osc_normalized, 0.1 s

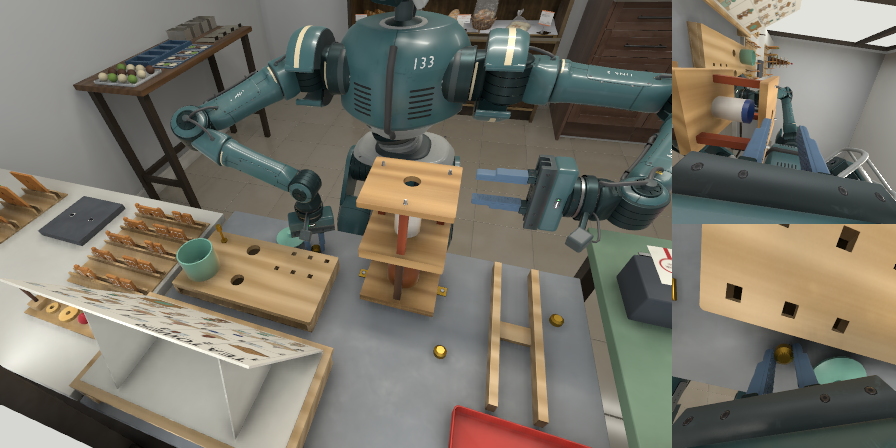R 293 -159 734, 0 0 -100, 49 -87 0, 25. L 357 201 1053, -1 -100 -5, -10 -4 99, 36. Base. Camera 851 144 1418, -66 -28 -69, -32 94 -7

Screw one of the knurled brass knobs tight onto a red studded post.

[0.000, 0.000, 0.000, 0.000, 0.000, 0.000, 0.74, 0.000, -0.032, -0.053, -0.020, 0.035, 0.006, 0.35, 0.000, 0.000, 0.000]
